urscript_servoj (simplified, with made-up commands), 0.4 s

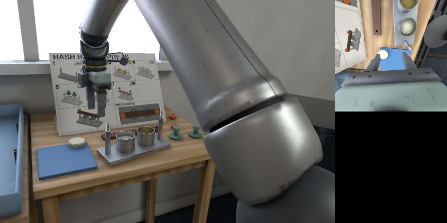R joints -13 43 -13 76 10 63 78, 656 59 142, 0 0 -100, -98 -19 0, 62. Torso joints 473. Base. Camera -62 213 421, 82 -46 -36, -46 -88 8
servoj([-0.2310, 0.7460, -0.2240, 1.3190, 0.1688, 1.0951, 1.3621])
rq_move(110)
set_torso([0.473])
set_base([0.000, 0.000, 0.0000])

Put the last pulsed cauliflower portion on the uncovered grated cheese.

servoj([-0.2810, 0.9193, -0.2088, 1.1485, 0.1849, 1.0935, 1.4420])
